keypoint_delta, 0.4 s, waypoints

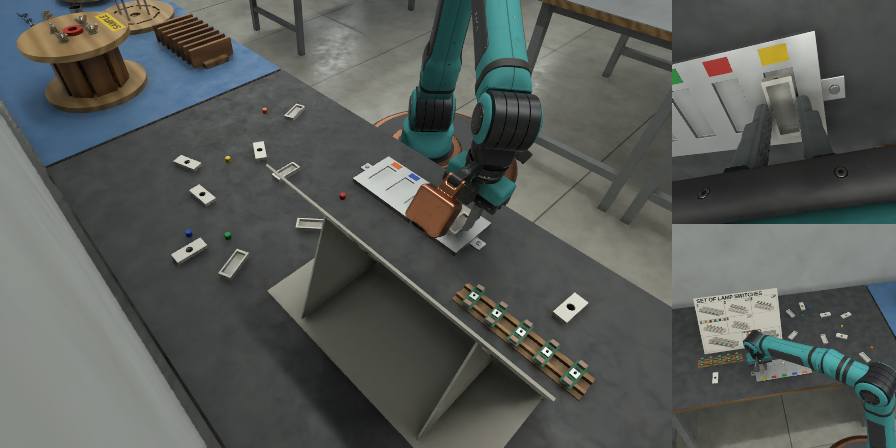R 230 598 559, -9 100 4, 66 9 -75, 25. Base. Camera 636, -1 74 67, 100 1 0

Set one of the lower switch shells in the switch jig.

R503504501502501493492499504 B500500500
